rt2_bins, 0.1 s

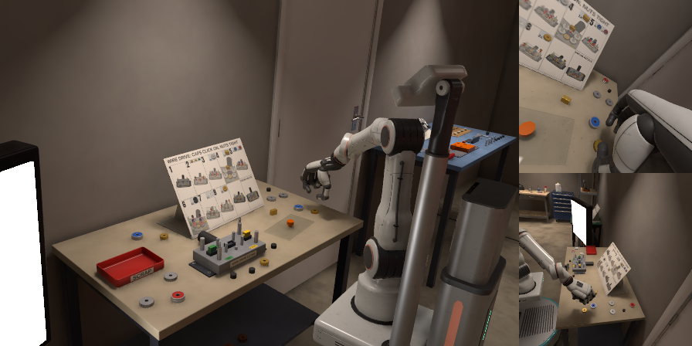R 503 -331 83, 6 -1 -100, 94 -32 6, 23, tips 23 35 155, 24 96 156, 9 62 105, -14 58 93, -30 55 85. Base. Camera -326 1218 794, 55 -77 -34, -80 -60 6

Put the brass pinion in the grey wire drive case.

0 127 119 118 128 128 127 219 128 128 128 128 128 128 128 128 128 128 128 128 128 128 128 128 128 128
